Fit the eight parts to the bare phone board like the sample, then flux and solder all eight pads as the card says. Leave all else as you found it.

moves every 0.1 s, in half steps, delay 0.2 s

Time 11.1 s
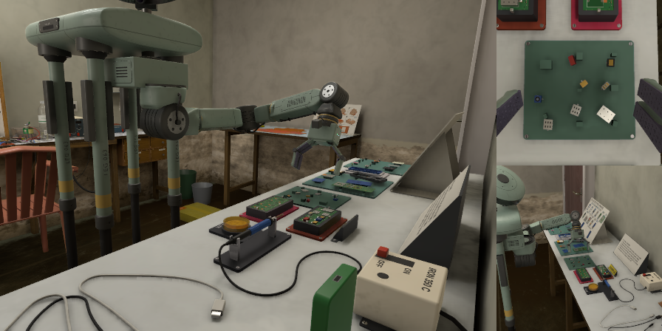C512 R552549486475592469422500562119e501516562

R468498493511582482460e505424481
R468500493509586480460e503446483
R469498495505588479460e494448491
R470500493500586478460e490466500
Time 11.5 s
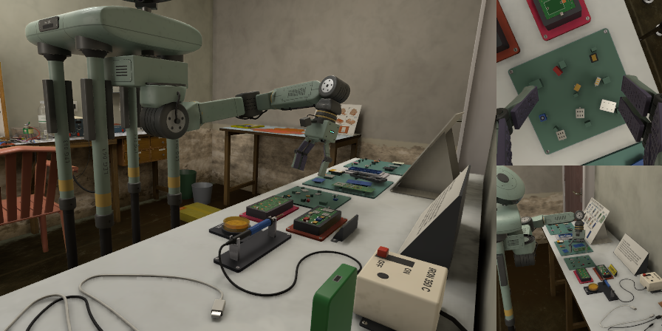C512 R547547485474596487457500590088e502501558

R470500493498586478460
R470504491495584479460
R474518492493578483500
R479534493492566485500
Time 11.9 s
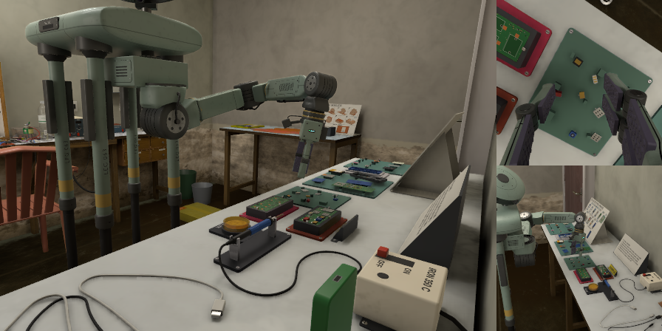C512 R541547483487599502519500598052e501494558

R485544494494544491500
R491544497495522497500
R496540499498510498500
R498532500
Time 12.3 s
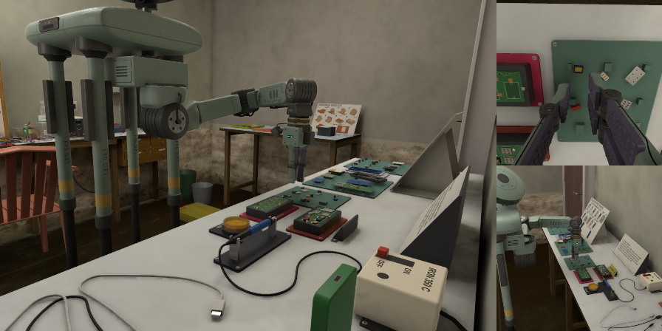C512 R536555481500600501563500578021e498503563

R500518500
hold
hold
hold
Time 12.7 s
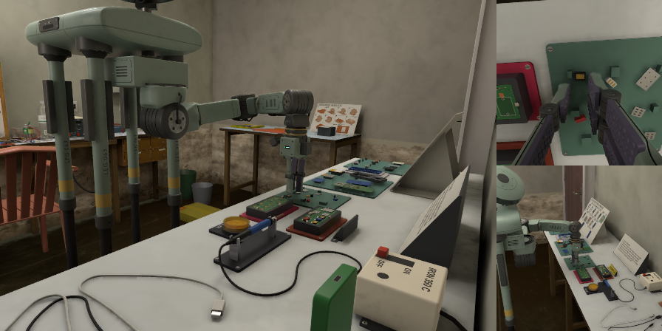C512 R536560481500600500565500576021e498505563

R500508500500502500500
R500516500500504500500
R500520500500504500500
R500516500
R498512500
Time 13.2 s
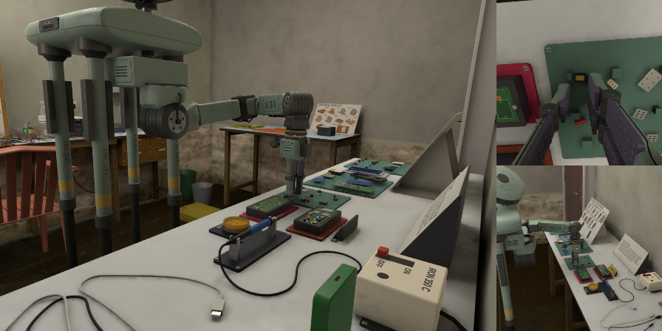C512 R536562481500600500566500575021e498506563

R500508500
R500504500
hold
hold
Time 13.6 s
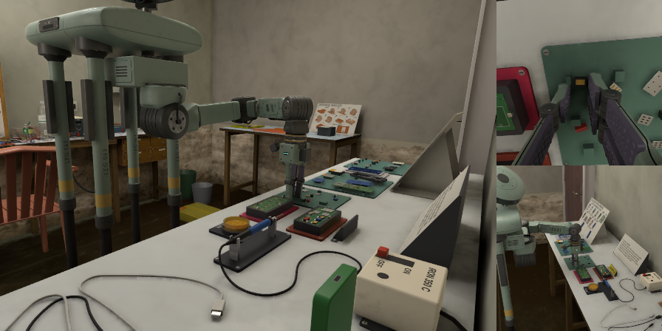C512 R536565481500600500567500575021e498507564

R500500500500500500490
hold
hold
hold
hold
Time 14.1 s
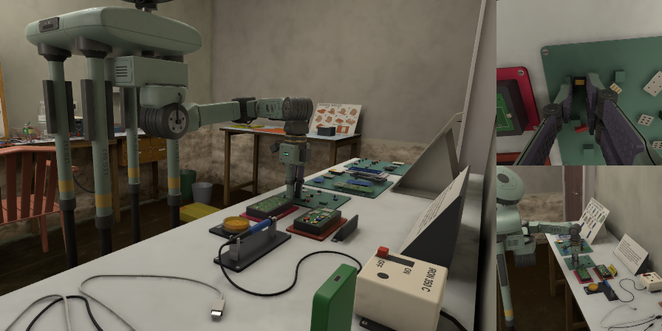C512 R536565481500600500567500575014e498507564

hold
R500488500500500500496
R500476498500496500500
R495464493500478500500
R489464483500456502500
R486470476500434500500
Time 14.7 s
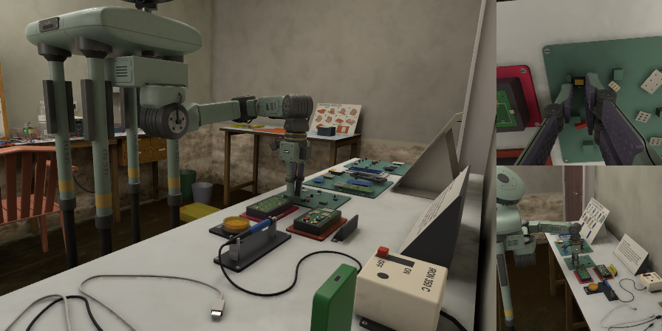C512 R536561481500600500565500576014e498505563

R481480473500418500500
R479488471500412500500
R481492469500410500500
R481496469500408500500
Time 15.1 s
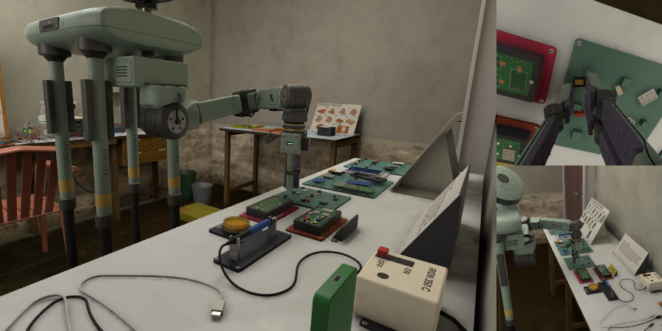C512 R533556477500600500528500596014e500500561

R481498469498410500500e507462479
R479500471498408500500
R479498471498408500500
R481500469500408500500
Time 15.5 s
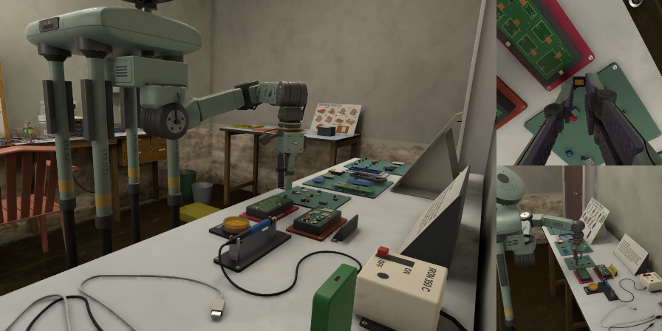C512 R529555470500600500464500593014e502492556

R481500469500410500500e514486475
R481500469500410500500e519502479
R481500469498408500500e515494477
R479500469500408500500e519500477
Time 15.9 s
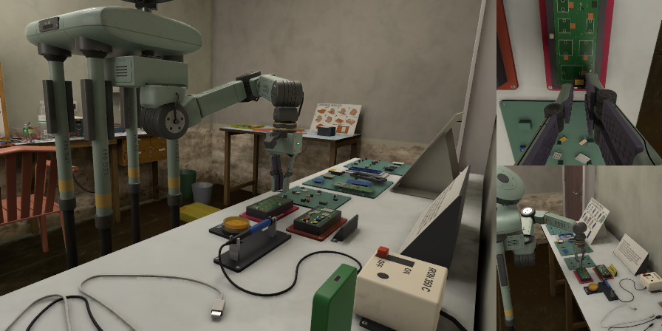C512 R525555464500600501415500553014e504486551

R479500471500410500500e519502477
R481500471500410500500e519504477
R481502471500408500500e520508474
R481504469498410500500e514498475
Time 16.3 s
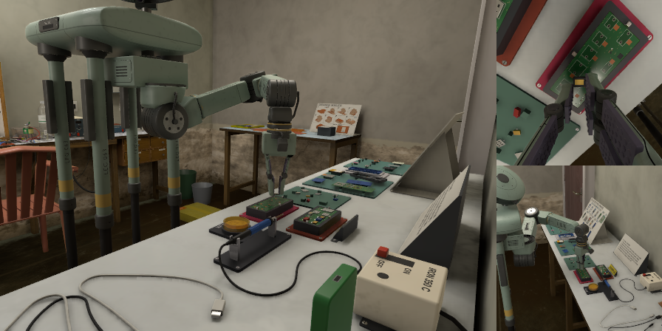C512 R520555457500600500402500482014e509486545

R483506472498418500500e514500475
R487510480500436500500e517516481
R490514487500458500500e514522488
R495512493500480500500
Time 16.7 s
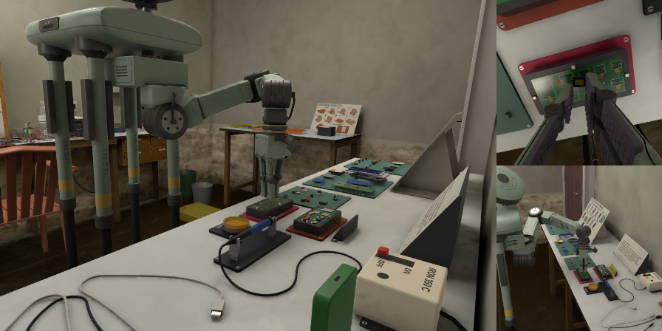C512 R517556451500600500430500429014e512487540

hold
hold
hold
R500504502
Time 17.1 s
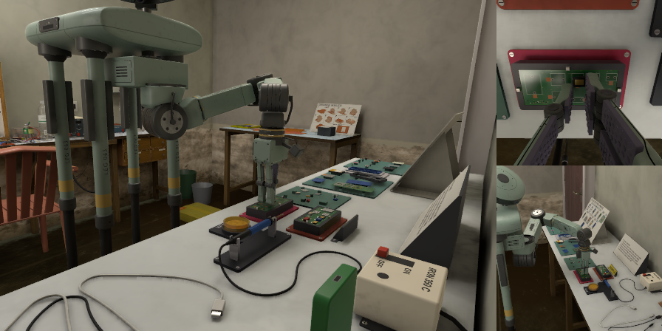C512 R516558449500600500440500420014e513489539

R500508502
R500510500
R502510500
R500506500
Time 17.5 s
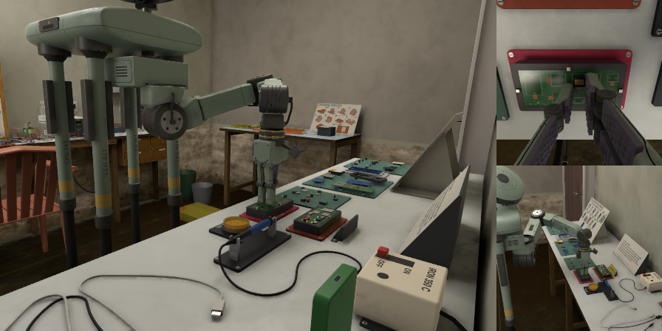C512 R516559450500600500440500420014e513489539

hold
hold
R500504500500500500510
R500504500500500500503
hold
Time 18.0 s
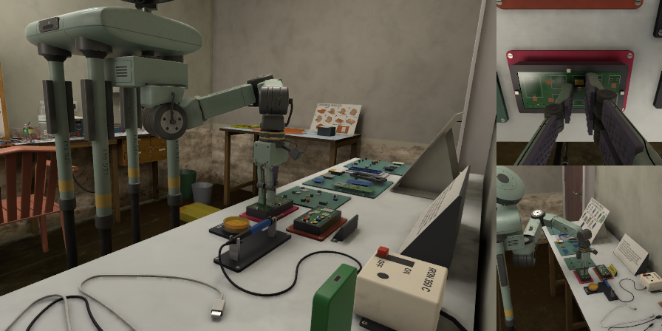C512 R516559450500600500440500420014e513489539

hold
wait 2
R500494500
R500490498
R509490492
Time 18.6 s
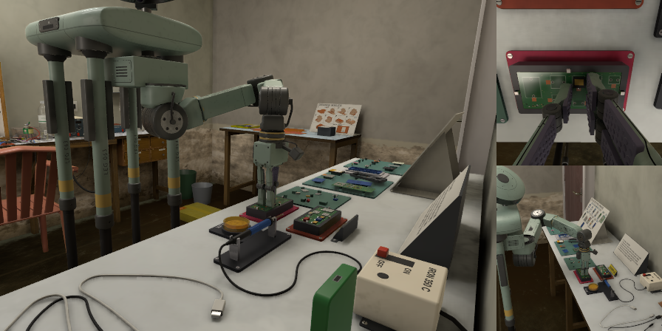C512 R516560450500600500440500420017e513489539

R516498487
R515500490
hold
hold
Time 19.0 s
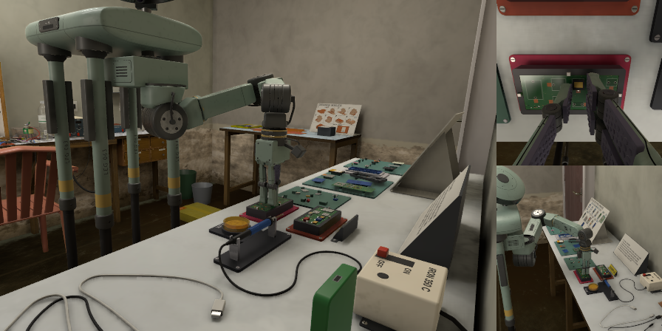C512 R518558448500600500440500420017e514489538

R500500500500500500483
hold
hold
hold
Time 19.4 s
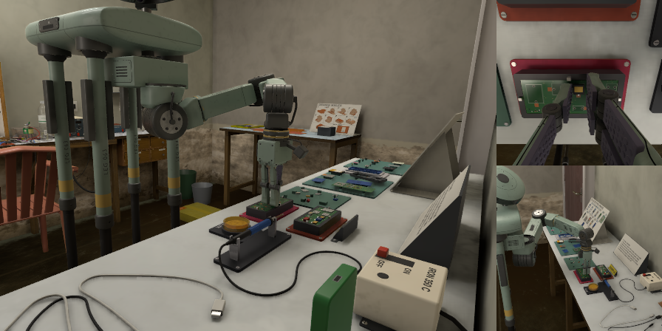C512 R518558448500600500440500420013e514489537

hold
hold
hold
R500504500
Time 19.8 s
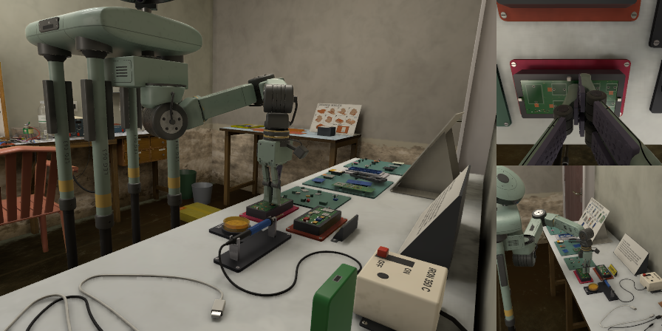C512 R518558448500600500440500420000e514489538

R500508500
R500516500
R500520498
R502530498
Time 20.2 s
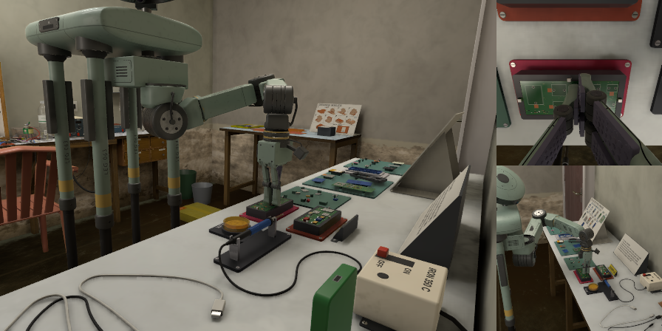C512 R518559448500600500440500420000e514489537

R502540498
R502544498
R504504497
hold
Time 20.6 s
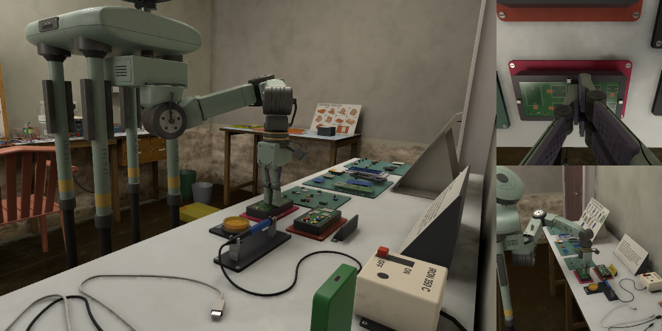C512 R518559448501600500440501420000e515490537

R502504498500500500500
hold
hold
hold
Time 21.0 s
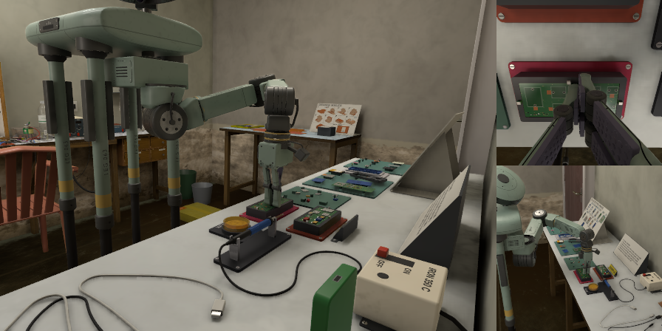C512 R519559447500600500440501420000e515489537

R500502500
R500502500500500500512
R500500500498500500500
R502492502
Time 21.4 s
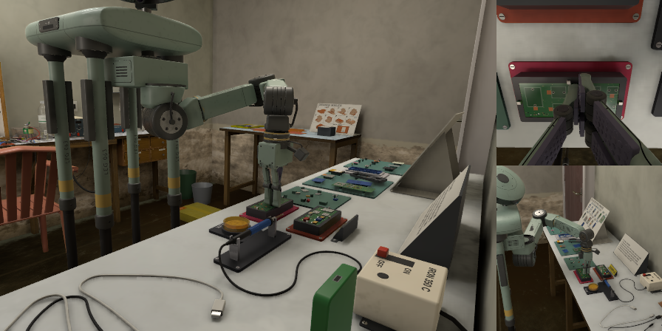C512 R519559447500600501440501420000e515489537

R509482503
R522474513
R547472525500502500500
R567482540
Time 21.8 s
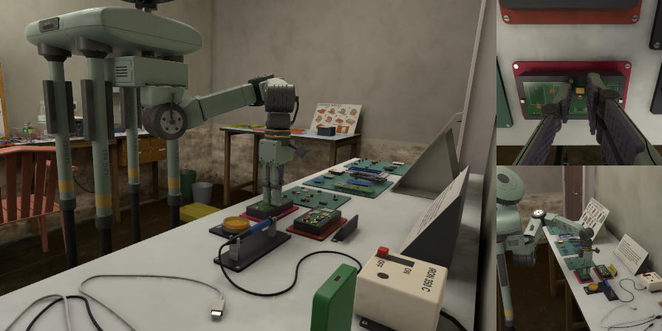C512 R520557448500600500440500420018e514489538

R580492546500504500500
R587498549
R589500550500504500500
R591500552
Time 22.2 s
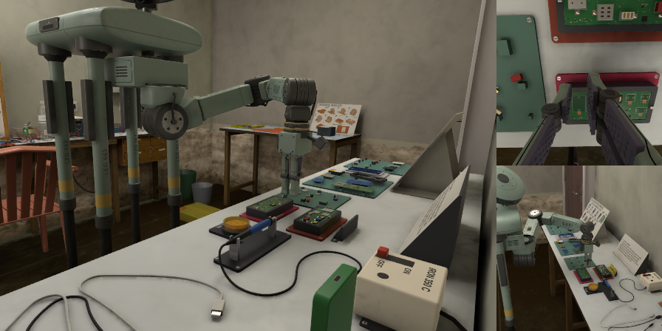C512 R534554456500600500438499422018e511489543

R589500552502504498500
R589502550
R583504547500504498500
R571510541
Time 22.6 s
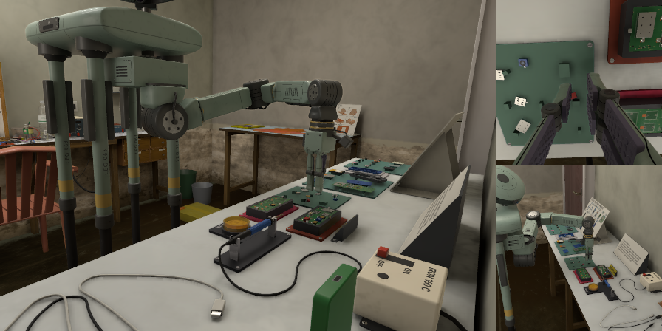C512 R555554469500600500436500423018e510493547

R558520533
R540526520502502500500
R522530511
R509524505
